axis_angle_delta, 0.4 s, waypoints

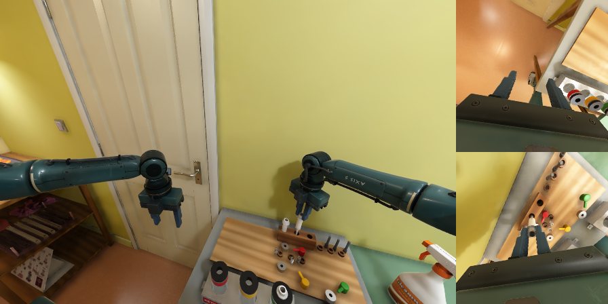R 577 -99 160, 0 0 -100, -71 -70 0, 16. L 387 316 186, 1 -1 -100, 17 -98 1, 62. Base. Camera 117 28 588, 86 28 -42, 31 -95 0

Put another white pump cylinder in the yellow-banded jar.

right position: -6.4 3.9 5.8; rotation: -0.67 -0.01 0.74 0.8; gripper: 1.0
left position: 1.4 6.3 0.5; rotation: 0.05 0.02 -1.00 9.5
base: 0.0 0.0 0.0
